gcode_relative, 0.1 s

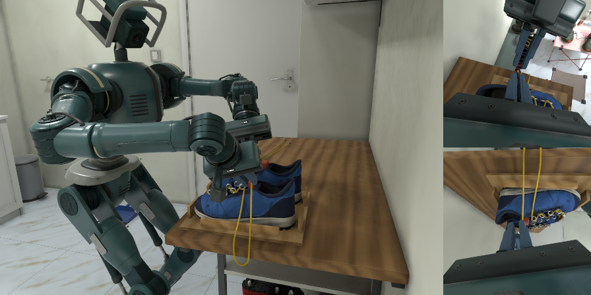R 558 -256 160, 10 74 -66, -94 -14 -30, 10. L 547 -209 177, 29 -60 -74, -96 -20 -22, 4. Base. Camera 795 -931 435, -39 88 -27, 92 40 -3

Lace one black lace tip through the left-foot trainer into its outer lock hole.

T1 G91 G1 X-0.1 Y-5.0 Z-0.1 A0.0 B0.0 C0.0 S28.5
T2 G91 G1 X0.0 Y0.5 Z-0.3 A-1.4 B3.4 C3.9 S0.2
